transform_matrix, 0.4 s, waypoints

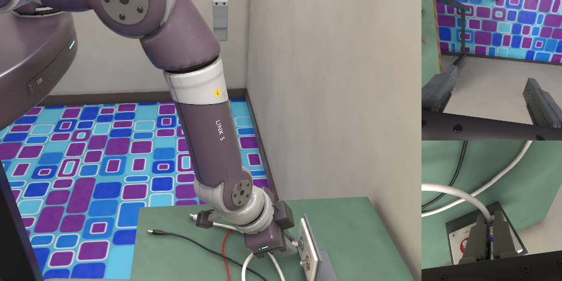R 561 -209 861, 49 28 -83, -7 96 28, 11. L 446 172 1119, 0 0 -100, 0 100 0, 94. Base. Camera 450 -712 1410, -3 83 -55, 100 2 -1
right matrix: -0.869 -0.071 0.490 0.561 0.078 0.958 0.277 -0.209 -0.489 0.279 -0.827 0.861; gripper: 0.011
left matrix: -1.000 0.000 -0.002 0.446 0.000 1.000 0.000 0.172 0.002 0.000 -1.000 1.119; gripper: 0.094
base: 0.000 0.000 0.000

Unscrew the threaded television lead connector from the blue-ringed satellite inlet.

right matrix: -0.858 -0.079 0.508 0.563 -0.116 0.992 -0.040 -0.208 -0.501 -0.094 -0.861 0.860; gripper: 0.008
left matrix: -1.000 0.000 -0.001 0.447 0.000 1.000 0.000 0.171 0.001 0.000 -1.000 1.119
